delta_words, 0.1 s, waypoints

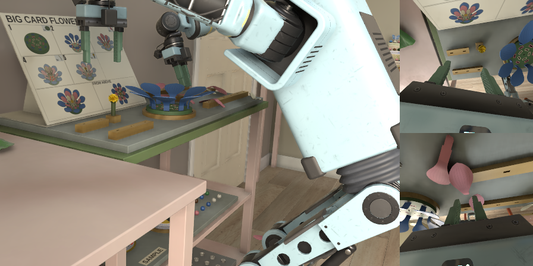R -39 201 1460, 33 91 -24, 46 6 88, 28. L -232 94 1062, 1 100 0, 76 0 65, 71. Base. Camera 1085, 1 25 97, 100 -5 0

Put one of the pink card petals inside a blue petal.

R right 8 down 19 near 5 L away 1 B500500500
